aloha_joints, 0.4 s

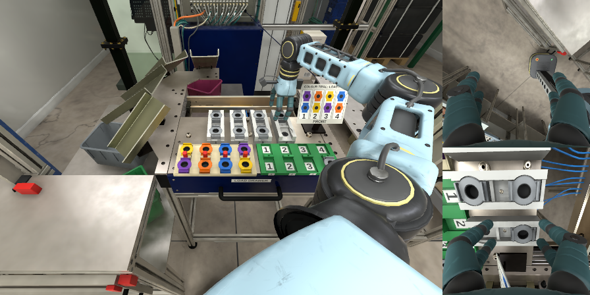R joints 78 89 -78 76 90 -91 30, 395 -600 73, 0 2 -100, 74 -67 -1, 71, tips 19 -44 131, 19 44 131, -19 44 131, -19 -44 131. L joints 7 145 2 69 -39 115 -102, 328 463 448, 0 0 -100, 0 -100 0, 112, tips 19 66 131, 19 -66 131, -19 -66 131, -19 66 131. Torso joints 706. Base. Head -42 48. Camera 111 -54 504, 50 -45 -75, -67 -74 0
[0.131, 2.528, 0.026, 1.207, -0.676, 2.008, -1.776, 1.00, 0.019, 0.066, 0.131, 0.019, -0.066, 0.131, -0.019, -0.066, 0.131, -0.019, 0.066, 0.131, 1.363, 1.553, -1.356, 1.335, 1.579, -1.582, 0.517, 0.64, 0.019, -0.044, 0.131, 0.019, 0.044, 0.131, -0.019, 0.044, 0.131, -0.019, -0.044, 0.131, 0.706, 0.000, 0.000, 0.000, -0.732, 0.839]

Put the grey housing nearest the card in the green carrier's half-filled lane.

[0.130, 2.528, 0.026, 1.207, -0.676, 2.009, -1.776, 1.00, 0.019, 0.066, 0.131, 0.019, -0.066, 0.131, -0.019, -0.066, 0.131, -0.019, 0.066, 0.131, 1.351, 1.509, -1.361, 1.258, 1.564, -1.553, 0.482, 0.64, 0.019, -0.044, 0.131, 0.019, 0.044, 0.131, -0.019, 0.044, 0.131, -0.019, -0.044, 0.131, 0.706, 0.000, 0.000, 0.000, -0.730, 0.838]
